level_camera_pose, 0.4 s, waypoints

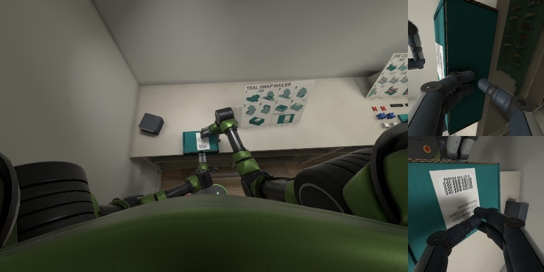R -2 864 364, -68 73 -7, -73 -68 -3, 0, tips 0 -1 143, 12 5 147, -12 5 147. L -11 938 256, -6 50 86, 3 87 -50, 5, tips 0 12 145, 12 -11 146, -12 -10 147. Base. Camera 978, 0 92 39, 100 0 0
R499716341432573493427432497000t500500500i500500500m500500500 L497735314494550586503587450005t500500500i500500500m500500500 B500500500

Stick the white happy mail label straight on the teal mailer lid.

R500716341432573493427432497000t500498501i500499499m500499499 L497735323494550586503586450006
